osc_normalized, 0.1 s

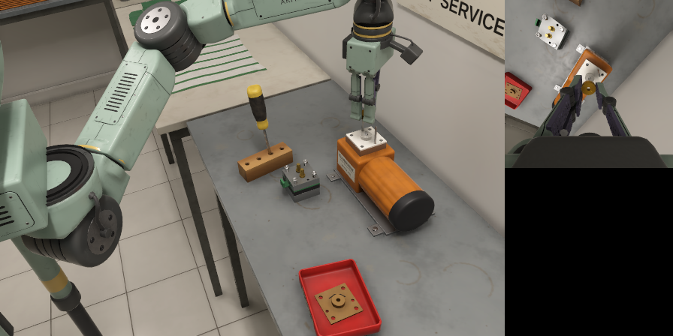R 776 70 179, -1 0 -100, 83 56 -1, 22. Base. Camera 375 -552 665, 19 74 -64, 93 -34 -11

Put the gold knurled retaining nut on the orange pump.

[0.003, -0.003, -0.055, -0.002, 0.009, 0.009, 0.69, 0.000, 0.000, 0.000]
